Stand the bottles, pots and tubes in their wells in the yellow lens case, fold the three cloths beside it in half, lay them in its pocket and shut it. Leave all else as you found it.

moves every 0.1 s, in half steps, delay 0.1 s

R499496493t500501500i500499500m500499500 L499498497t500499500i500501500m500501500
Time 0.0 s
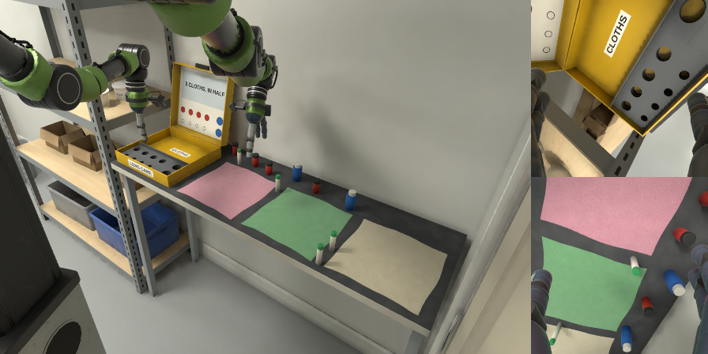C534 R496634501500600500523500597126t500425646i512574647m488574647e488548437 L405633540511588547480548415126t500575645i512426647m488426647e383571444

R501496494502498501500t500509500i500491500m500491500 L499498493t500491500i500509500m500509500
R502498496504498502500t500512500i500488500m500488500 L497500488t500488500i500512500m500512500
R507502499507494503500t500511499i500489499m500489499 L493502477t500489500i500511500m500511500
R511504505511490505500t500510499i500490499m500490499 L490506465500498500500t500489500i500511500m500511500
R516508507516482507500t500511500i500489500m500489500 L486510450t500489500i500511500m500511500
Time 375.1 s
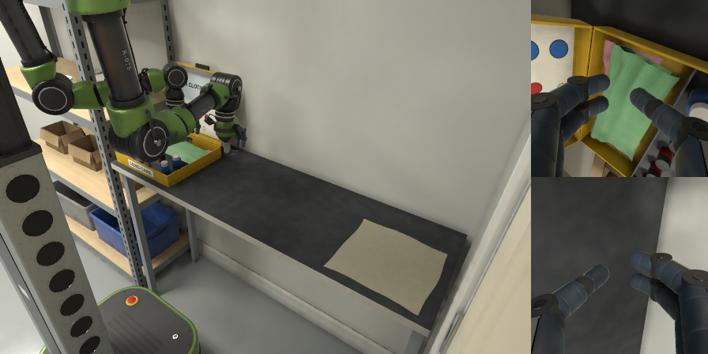C534 R480647519523586546538449577019t500481646i512518646m488517646e432595432 L438647542523586546462551423019t500518645i512483647m488483646e352594497

hold
hold
B500496499
B500490498
R499500497 L499498497 B501482498
R502500495 B502475497
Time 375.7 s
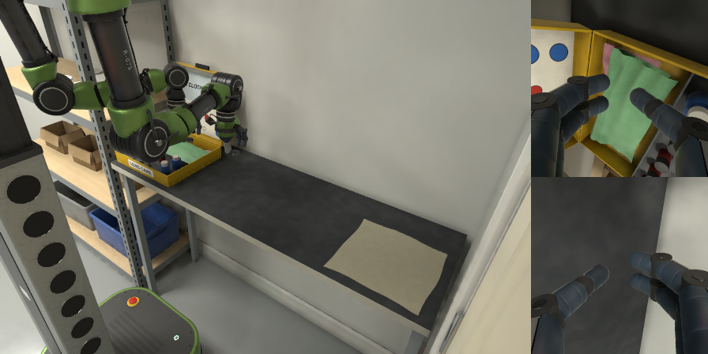C534 R482647518524586545539449577019t500481646i512518646m488517646e433595431 L440647540523586546462551423019t500518645i512483647m488483646e353594496

B502468495
B501462493
B501456493
B502450493
B503445492
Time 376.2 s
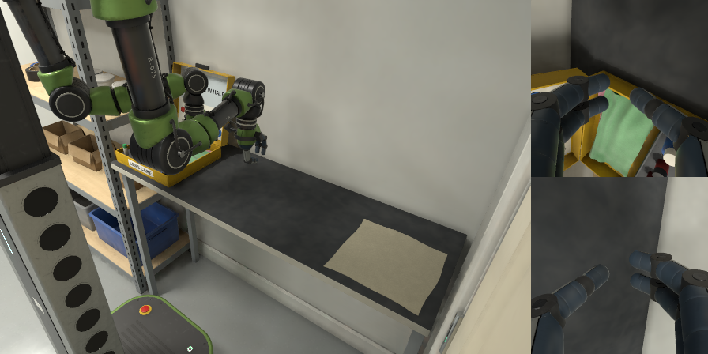C534 R500647504524586545540449576019t500481646i512518646m488517646e448595420 L458647528524586545460551424019t500518645i512483647m488483646e369594486

B503441490
B502438490
B502435490
B503433490
B503431489
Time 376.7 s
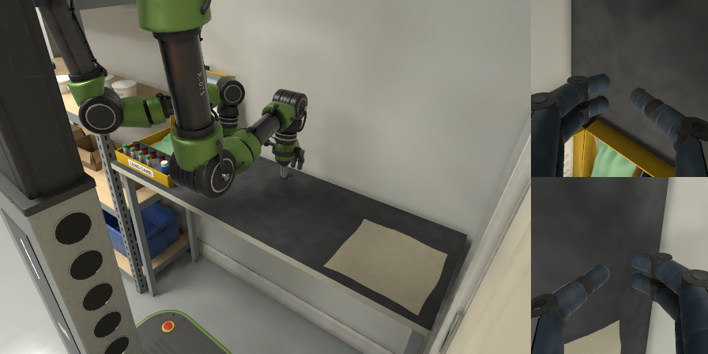C534 R529647481526586544543449574019t500481646i512518646m488517646e473595399 L488647506525586545457551426019t500518645i512483647m488483646e396594468

B503431489
B502431489
B502432489
B503434489
B503437490
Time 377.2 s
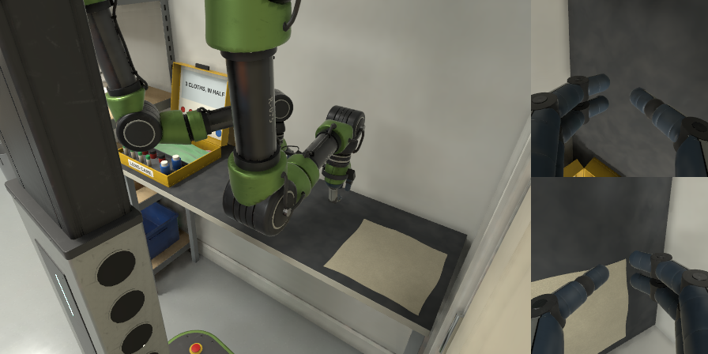C534 R561647454528586543546449573019t500481646i512518646m488517646e501595374 L520647480527586544454551427019t500518645i512483647m488483646e427594446

L497500501 B502440491
B502444492
B502449492
B502455493
B502460494
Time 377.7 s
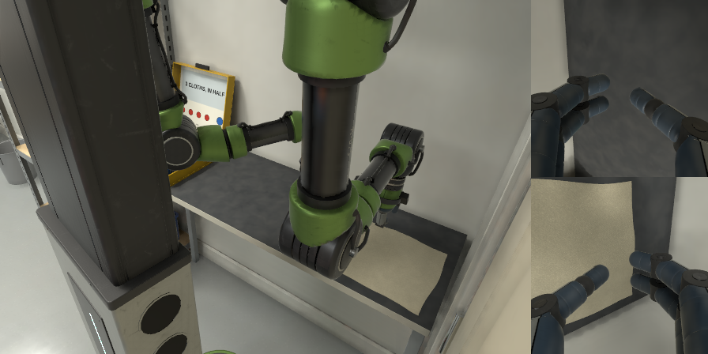C534 R586647430529586542548449571019t500481646i512518646m488517646e524595352 L546647458528586543452551429019t500518645i512483647m488483646e453594427

B502467495
B501474495
B501481496
B501487498
hold
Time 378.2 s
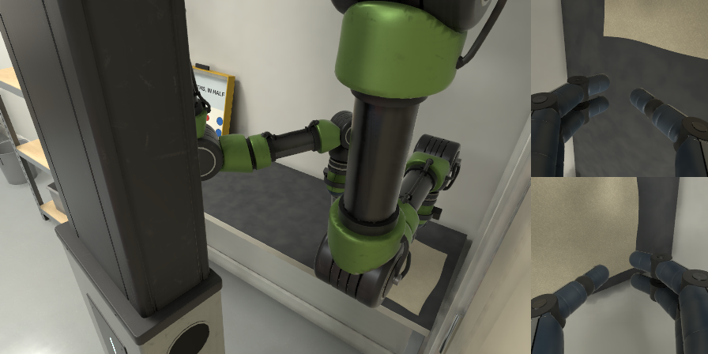C534 R598647418530586542550449570019t500481646i512518646m488517646e536595340 L559647447529586542451551430019t500518645i512483647m488483646e466594416

hold
hold
hold
hold
hold
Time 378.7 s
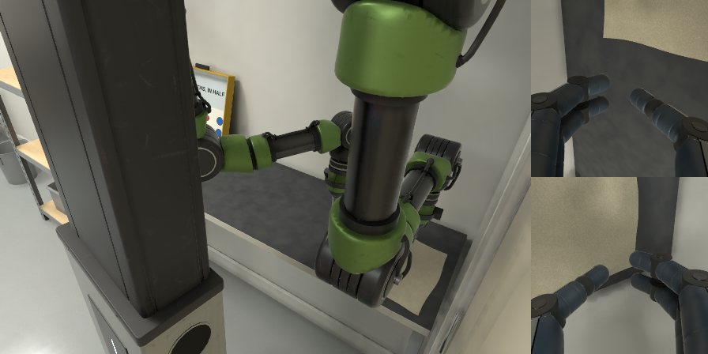C534 R598647418530586542549449570019t500481646i512518646m488517646e537595339 L559647447529586542451551430019t500518645i512483647m488483646e468594415

R502502496 L502502496
R502504496499500502500 L502506496497500501500
R502510495497500503500 L504512495497500503500
R506518492494500504500 L508518493494500504500
R510526487491500505500 L511526490493502506500
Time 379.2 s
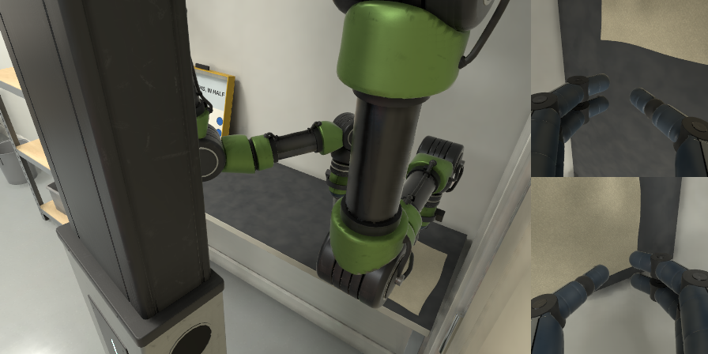C534 R599648418529587541550450571019t500481646i512518646m488517646e537595339 L560648446528587541450550429019t500518645i512483647m488483646e468594415

R514534484490502507500 L516532485490502507500
R517540481487502509500 L519538482487502509500
R518544480486502511500 L522542481485502509500
R520544480484500510500 L522546481484502510500
R517546481484500510500 L521546483483500512500
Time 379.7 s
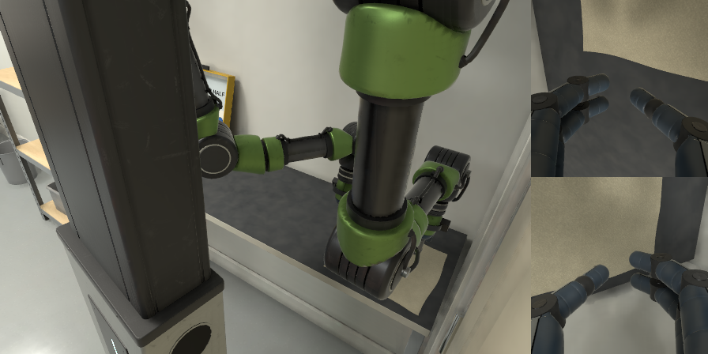C534 R602656414524591534553459574019t500481646i512518646m488517646e541594343 L564656443524591534447541426019t500518645i512483647m488483646e475593417

R516544483483500512500 L518546484483500512500
R516544485483502514500 L517542488482500511500
R515540487481500513500 L514542489481500513500
R513540491481500513500 L513540491481500513500
R510538492481500513500 L510538492480500515500
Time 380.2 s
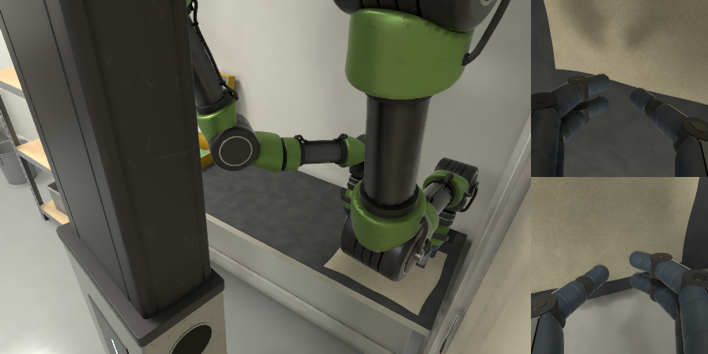C534 R605665411516596522556473578019t500481646i512518646m488517646e547593349 L567665440516596522444527422019t500518645i512483647m488483646e485590420

R509534495481500513500 L509536495481502513500
R506532496481500513500 L506532496481502513500
R505528498481500513500 L505528498481500513500
R503524499483500512500 L503524499482500511500
R500522500484500510500 L500522500484500510500
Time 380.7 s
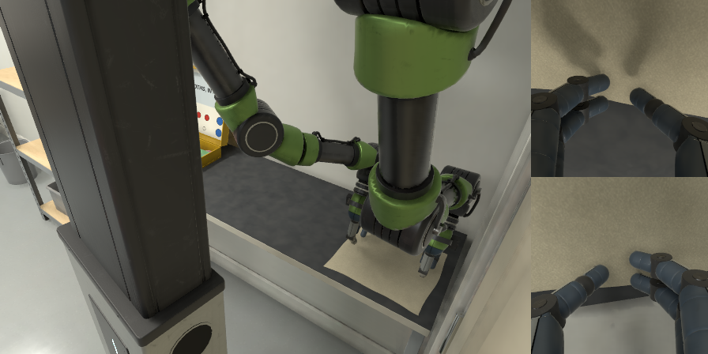C534 R607673410506599509558489581019t500481646i512518646m488517646e556589358 L569673439506599509442511420019t500518645i512483647m488483646e498584424

R500518500488500508500 L498518499487500509500
R498516499490500507500 L498516499490500507500
R498512499493500506500 L498512499493500506500
R498508499 L496508498
R498506499 L498504499497500501500
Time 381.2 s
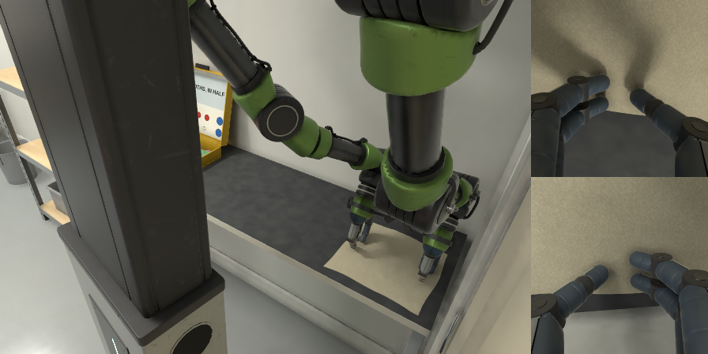C534 R607677410501600501559499581019t500481646i512518646m488517646e563584366 L569677439500600501441501419019t500518645i512483647m488483646e508577429

R498504499 L496504498
hold
hold
R498504499
hold
hold
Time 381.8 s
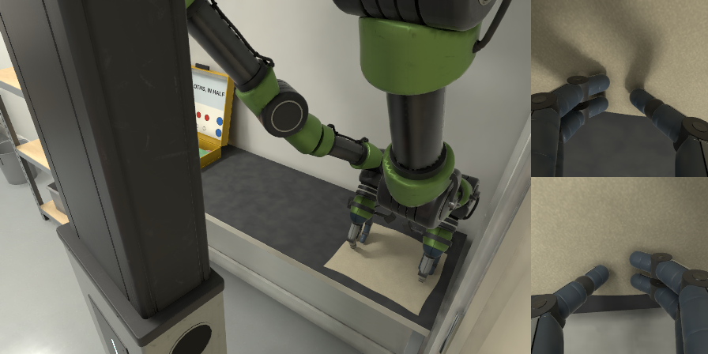C534 R607677410500600500559500581019t500482645i512518646m488517646e564583367 L569677439500600500441500419019t500518645i512482647m488483646e510575430

Rt500504500i500495500m500496500 Lt500496500i500505500m500505500
hold
Rt500499500m500496500 Lt500495500i500505500
Rt500499500i500495500m500496500 Lt500501500i500506500m500505500
Ri500495500m500496500 Lt500501500m500505500
Ri500495500m500496500 Li500502499m500505500
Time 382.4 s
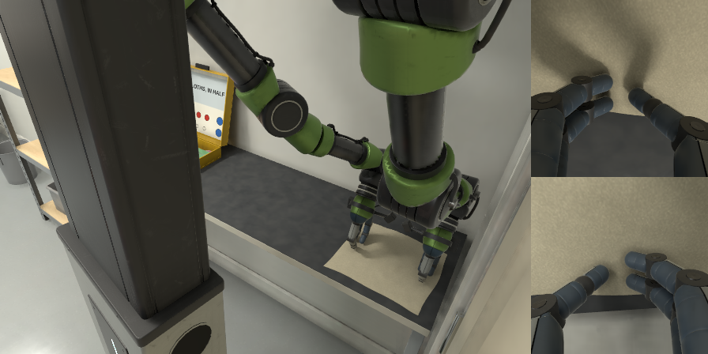C534 R607677410500600501559499581014t500481645i512513647m488512646e564583367 L570677439500600500441500419014t500518646i512486647m488488647e510575430

Ri500494500m500496500 Lm500505500
Ri500494500m500496500 Lm500505500
Ri500499499m500495500 Lm500506500
Rm500495500 Lt500496499i500502500m500503499
Rm500495500 Lt500489496i500507498m500508496
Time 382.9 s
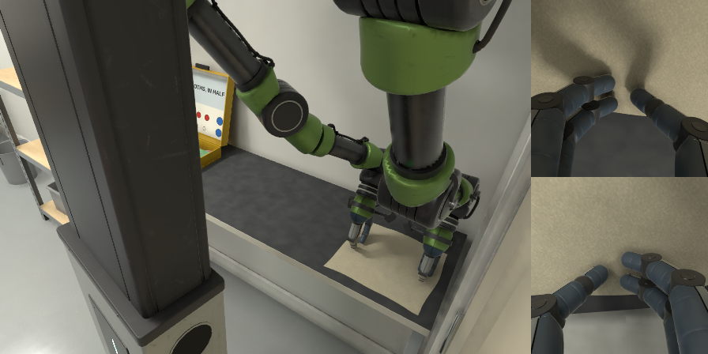C534 R608677410501600501559499581010t500481645i512511647m488506647e564583367 L570677439500600500441500419012t500519646i512487646m488492647e510575430

Rm500495500 Lt500484494i500511496m500512494
Rt500506498i500496499m500496498 Lt500486494i500511496m500512495
Rt500512496i500491497m500492496 L496500498i500508497m500508497
Rt500516494i500488495m500488494 Lt500503504i500499503m500499503
Rt500500502i500498501m500502501 Lt500504504m500500502
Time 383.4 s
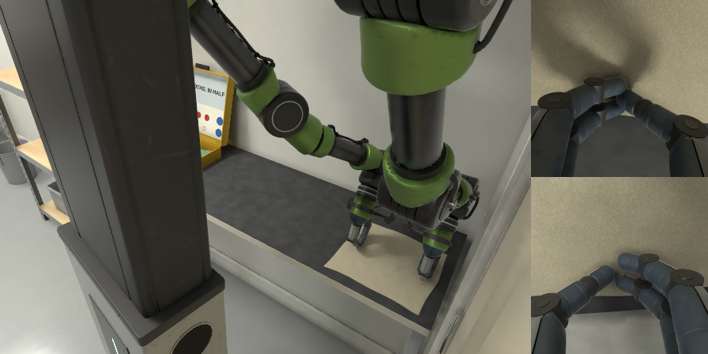C534 R608677410501600501558499581000t500489643i512505645m488501645e564583367 L569678439500600500441500419000t500506641i512497643m488499644e510575430

Rt500498503i500501503 Lt500502503i500500502m500500502
R498498499t500499503i500501503 L496498498t500499501i500502501
Rt500501502i500498502 Lt500498501i500503501m500500501
Rt500503501i500497501 Lt500497501
Rt500504500 Lt500496500
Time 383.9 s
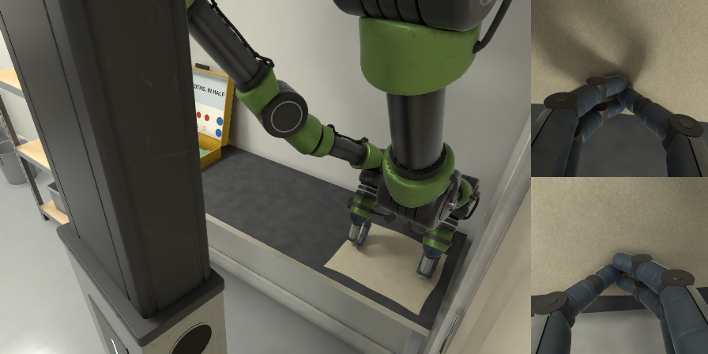C534 R607677410500600501559499581000t500491645i512502647m488504646e564583367 L569677439500600500441500419000t500507645i512497647m488499647e510575430

Rt500506500 Lt500495500
Rt500496499i500510499m500507500 Lt500504499i500493499m500492499
R496500498t500486499i500521499m500515500 L496500498t500514499i500484499m500484499
R496498500t500475498i500528498m500521500 L496496498t500524498i500472498m500476498
R496494498t500469498i500533497m500525500 L496492498t500532499i500469498m500470499
R496492498t500476498i500516500m500519500 Lt500521499i500483500m500482500
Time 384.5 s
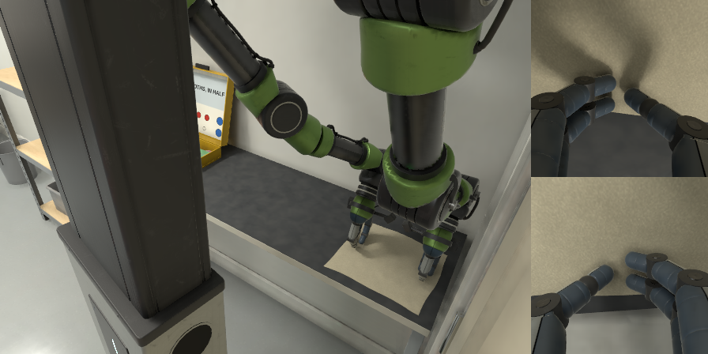C534 R607677410500600501559499581029t500476645i512523646m488520646e564584367 L569677439500600500441500419027t500523645i512478646m488480645e509576429

Rt500494501i500504501 L496492498t500506501i500495501m500493501
R498494499t500505502i500496502m500502500 Lt500497501i500502501
Rm500498500 Lt500495501
hold
Rt500502500
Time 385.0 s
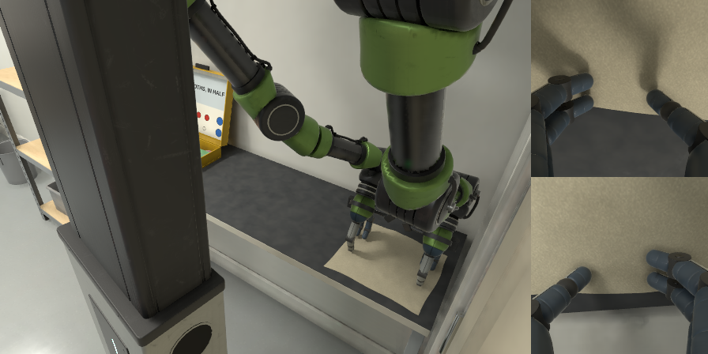C534 R607676410500600501558499581050t500466645i512532646m488533646e563584366 L569676439500600500441500419049t500534645i512468646m488468646e508577429

hold
L496498498
hold
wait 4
R498500499 L498500499
R498502499 L496502498
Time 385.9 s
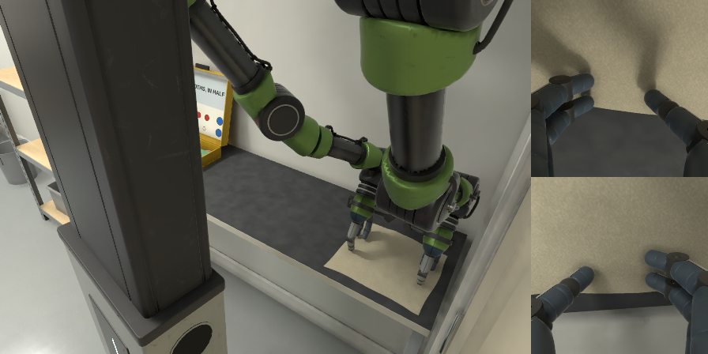C534 R607676410500600501559499581047t500468645i512531647m488532646e563584366 L569676439500600500441500419047t500532645i512469646m488468646e508577429

R498504499 L496504498
R498504499 L496504500
R496504498 L497504501
R496504498
L498502499
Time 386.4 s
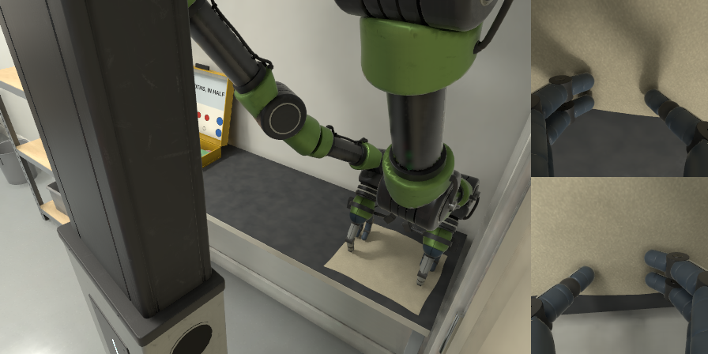C534 R607677410500600501559499581047t500468645i512531647m488532646e564583367 L569677439500600500441500419047t500533645i512469646m488469646e509576429

R496504498
L498504499
hold
Rt500500501 Lm500500501
Li500500501
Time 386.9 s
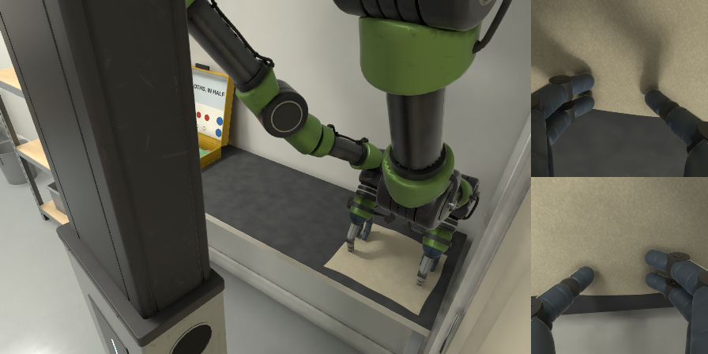C534 R607677410500600501558499581047t500468645i512531646m488532646e564583367 L569677439500600500441500419047t500533645i512469646m488469646e510575430

Ri500499500 Lt500499501
Rt500502500i500498500m500499500 Lt500498501i500501501m500501501
Rt500505500i500490500m500490500 L496504498t500490500i500505500m500505500
Rm500489500 Lt500489500
Rt500505500i500495500m500496500 Lt500499500i500506500m500506500
Rt500501499i500498499m500499500 Lt500502499i500505500
Rt500508498i500494498m500496499 Li500505500m500506500
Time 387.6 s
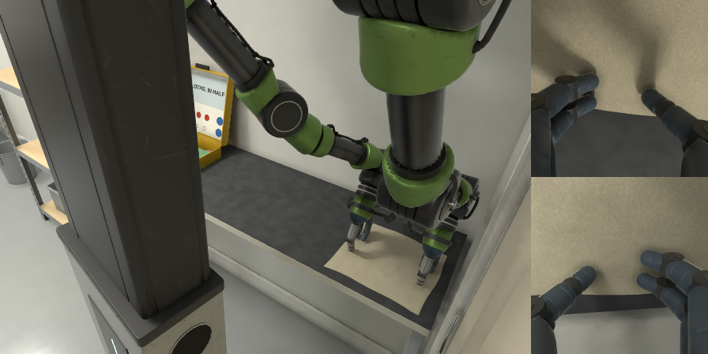C534 R607677410500600501558499581038t500470646i512527647m488523646e564583367 L569677438500600500441500419040t500530646i512474647m488472647e510575430

Rt500514496i500489497m500491497 Li500504500m500506500
Rt500518495i500487497m500488497 Lt500498500i500501500m500501500
Ri500490498m500489497 Lt500491498i500505498m500505498
Rt500508498i500492498m500492498 Lt500485496i500509497m500510497
Rt500504500i500494499m500495499 Lt500482495i500512496m500513496
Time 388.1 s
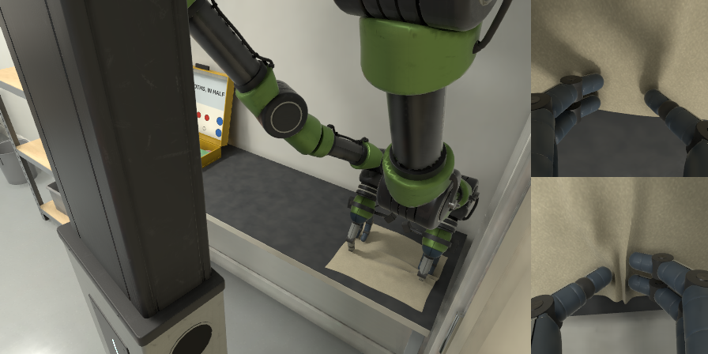C534 R607678410500600501558499581012t500486641i512516644m488514644e564583367 L570677439500600501441501419038t500531645i512478646m488475646e510576430

Rt500500502i500498501m500499501 Li500510497m500512497
Rt500497503i500501502m500501502 Lt500492498i500508498m500509498
Rt500496503i500502502m500502502 Lt500496500i500505500m500505500
Rt500496502i500503502m500502502 Lt500499501i500502501
Rt500496502 Lt500502503i500499502m500500502
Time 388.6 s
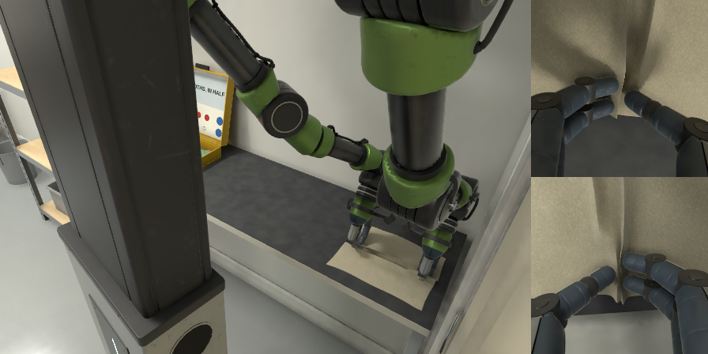C534 R607677410500600501559499581007t500487643i512512644m488511644e564583367 L569678438500600500441500419006t500513641i512491643m488489643e510575430

Lt500503503m500498502
Rm500502501 Lt500504502i500498502
Ri500502501 Lm500498502
Rt500497501m500502501 Lt500503502
Lt500503501i500498501m500497501
Lt500502501i500498501m500497501
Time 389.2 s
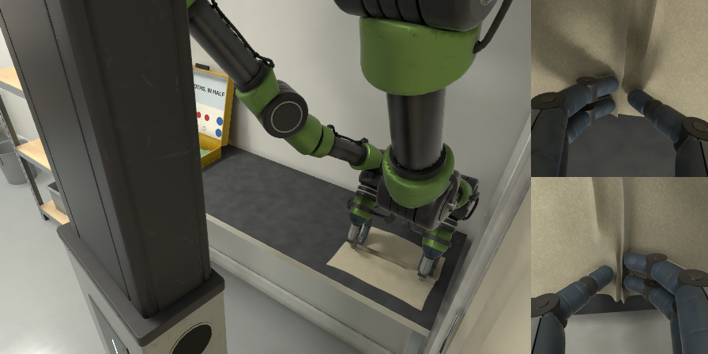C534 R607677410500600501559499581009t500486644i512513645m488511645e564583367 L569677439500600500441500419009t500516644i512491645m488489645e510575430

Rt500496501i500502501
Rt500498501i500501501m500501501 Lt500500501i500500501m500499501
R498502499t500504499i500497499m500497499 Lt500495498i500504499m500503499
Rt500509497i500493498m500493498 Lt500490496i500508497m500508497
Rt500512495i500491496m500491496 Lt500488495i500510496m500509497
Rt500510496i500491497m500492497 Lm500507498
Rm500493498 Lt500494498i500507498m500505499
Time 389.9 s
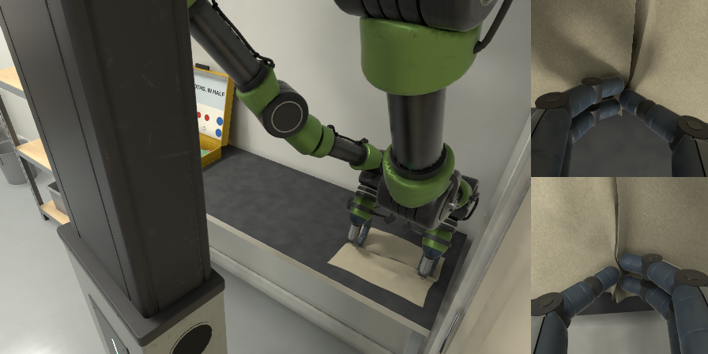C534 R607678410500600501558499581000t500492642i512508644m488507644e564583367 L569678439500600500441500419000t500508641i512496643m488495643e510575430

Lm500505498
Lt500494498m500505498
Rt500508497i500493498m500492497 Li500507497m500506498
Lt500494498
hold
Rt500509496i500493497m500492497 Lt500493498m500506498
Lt500493497i500507497
Rm500492497
Lt500493497i500508497m500507497
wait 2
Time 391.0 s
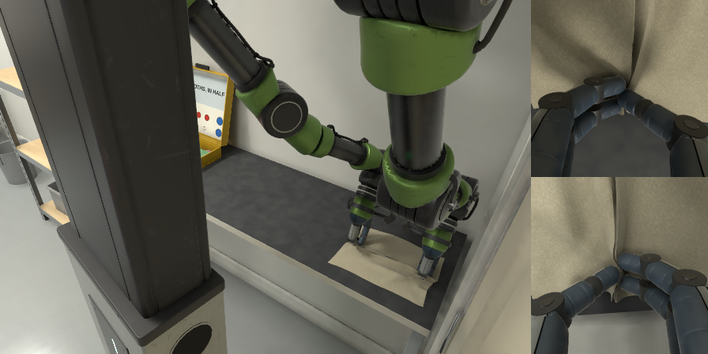C534 R607677410500600501558499581000t500492642i512508644m488507644e564583367 L569677439500600500441500419000t500507642i512497644m488496644e510575430

hold
Lt500492497
R496498498 L496500498
R496496498 L495498498501500498500
R496492498503500499500 L495494498503500499500m500507497
R498488499503500497500 L495492498503500497500i500509496
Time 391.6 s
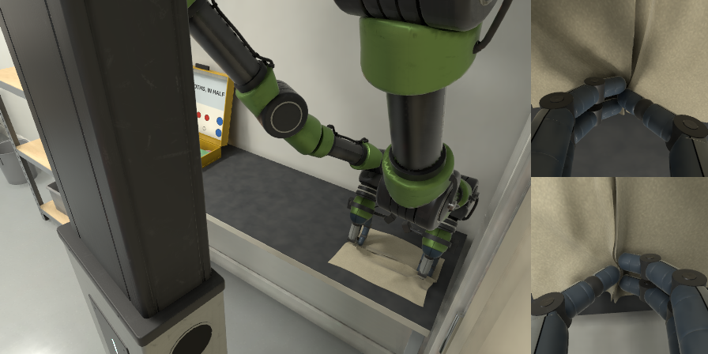C534 R607677410500600501558499581000t500492642i512508644m488506644e564583367 L569677439500600500441501419000t500507642i512497645m488496644e509576430

R499486497506500496500 L496488498506500496500
R499484497507500494500 L496484498507500494500m500507497
R499482497508500493500 L496480498510500493500t500493497
R498478499510500492500i500494498m500492497 L496478498510500492500t500493497m500506498
R496476498513500491500i500494498 L495476498513500491500
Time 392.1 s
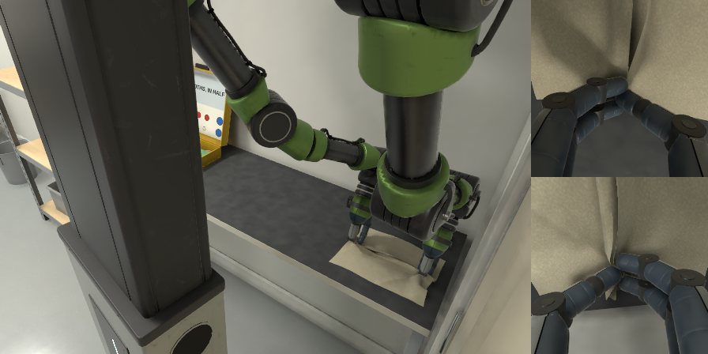C534 R607675410503600505558495581000t500493642i512506644m488506644e560586363 L569675438503600504441505419000t500505642i512499644m488498644e503580427

R496474498514500489500 L495474498513500491500
R495472498517500488500 L495472498516500490500t500507504i500496503m500496503
R495476498513500491500 L496476498513500491500t500503504i500500503m500500503
Lt500501503i500498502m500499502
Lt500497501
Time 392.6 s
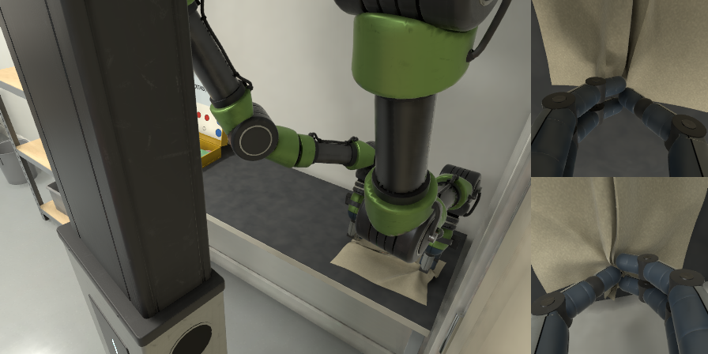C534 R607670410510598515558482580000t500493642i512506644m488506645e553591354 L569670438510598514442518420000t500509645i512497647m488496647e493586422

Lt500496498i500502498m500502498
Lt500494496i500505497m500505497
Lt500489494i500509495m500509495
Lt500492496i500507497m500507497
Lt500497499i500503499m500503499
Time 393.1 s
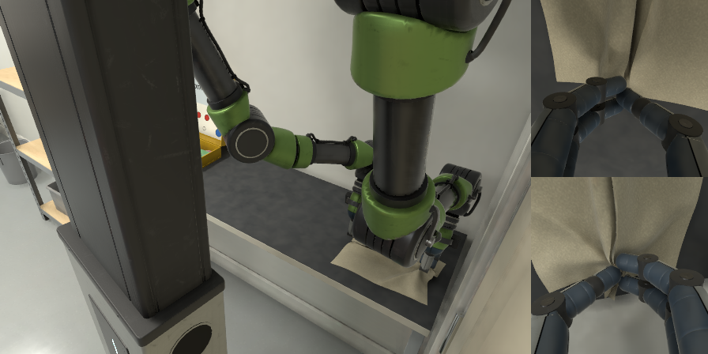C534 R607669410511598516557481580000t500493642i512506644m488506645e553591354 L569669439511598515442519421000t500505644i512498645m488498645e493587422

Lt500502500i500497500m500497500
R498496499501500498500 Lt500513501i500485501m500486501
R498492499503500497500 L497496501t500520502i500482501m500482501
R496488500 Lt500519501i500479501m500479501
R496486500506500496500 L496494500
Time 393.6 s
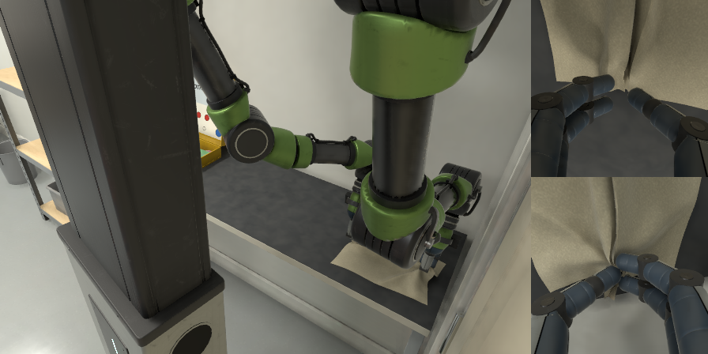C534 R607669410512598516557480579000t500493642i512506644m488506645e552591354 L569669439511598515442519421019t500520646i512484646m488484646e493587422

R494482499507500494500 L496494500t500505500
R494480499508500493500 L496492500
R493478501510500493500 L496492500
R493476501510500493500 L496492500
R493478501510500493500 L497494501
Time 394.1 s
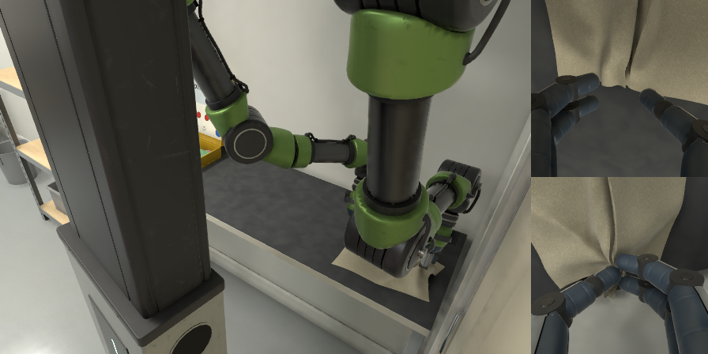C534 R606665410515596521556474578000t500493642i512506644m488506645e549592350 L568668439511598515442519421038t500528646i512473647m488473647e492587422

R492476503510500493500 L497494501
R492478503510500493500 L497494501
R492480503508500493500
R492482503507500494500 L497496501
R493484501506500496500
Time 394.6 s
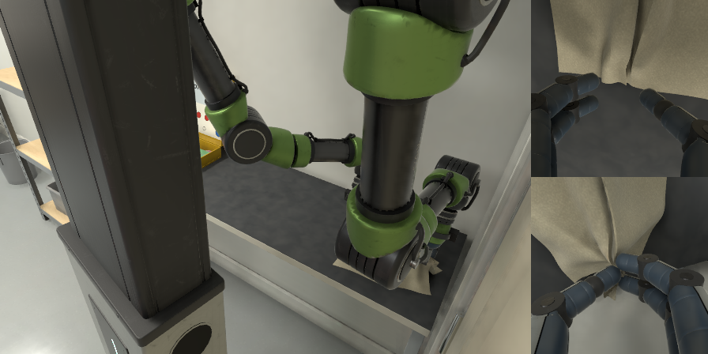C534 R605661411520594527555466576000t500493642i512506644m488506645e545593347 L568667439511598515442519421038t500528646i512473647m488473647e492587422

R495486502506500496500
R496488500
hold
hold
hold
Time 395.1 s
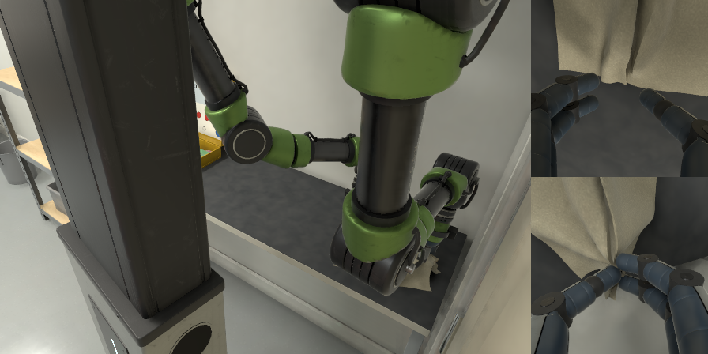C534 R604659411521593530554463575000t500493642i512506644m488506645e543594344 L568667439511598515442519421038t500528646i512473647m488473647e492587422

R497498501
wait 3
L499498497t500496500i500504500m500504500
L500500496499500497500t500497499i500503499m500503499
L503500493495500496500t500492498i500507499m500507499
L506502492494500495500t500497500i500502500m500502500
L511502490492500494500t500494499i500505499m500505499
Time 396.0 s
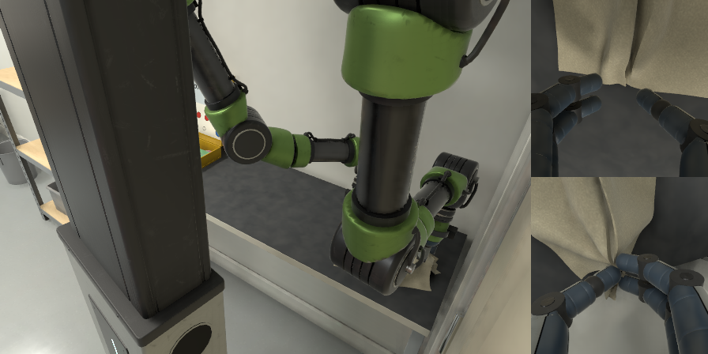C534 R604659411521593530554463575000t500493642i512506644m488506645e543594344 L569667439512598515442519420030t500524645i512477646m488477646e491587422

L517502488490502493500t500503501i500499500m500499500
L518502484486502492500t500503501
L521504483484502491500i500498501
L519504482484500491500
L519506482485502493500m500499501
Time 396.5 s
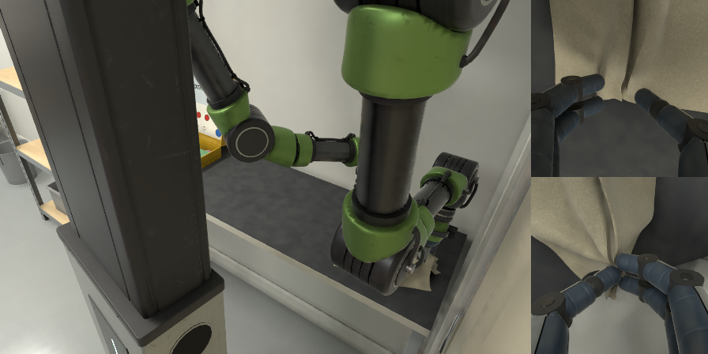C534 R604659411521593530554463575000t500493642i512506644m488506645e543594344 L572668436516598507443515420029t500523645i512478646m488478646e493586423

L516510485486502496500
L514514489487502499500
L510516492490500502500
L508516493492500503500
L505516494492500503500
